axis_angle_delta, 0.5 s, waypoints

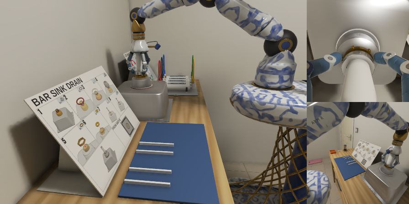R 650 -83 1007, 0 1 -100, 47 88 1, 60, tips 0 -38 147, 33 19 147, -33 19 147. Base. Camera 433 873 1202, 15 -92 -35, -99 -15 -4

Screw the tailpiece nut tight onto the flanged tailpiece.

position: -0.1 0.0 0.1; rotation: -0.01 0.00 1.00 60.4; gripper: 5.0; thumb: 0.0 0.6 0.0; index: -0.4 -0.2 0.0; middle: 0.6 -0.4 0.0
